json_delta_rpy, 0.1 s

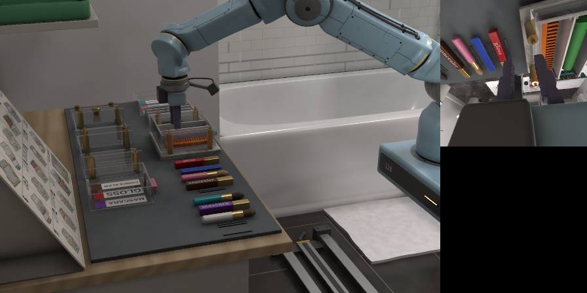R 670 -226 112, 0 0 -100, 0 -100 0, 26. Base. Camera 966 1194 665, -25 -88 -39, -96 28 -1

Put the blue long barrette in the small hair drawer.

{"arm": {"position": {"x": 1.0, "y": 19.2, "z": -5.2}, "rotation": {"roll": 0.1, "pitch": 3.8, "yaw": -0.2}}}
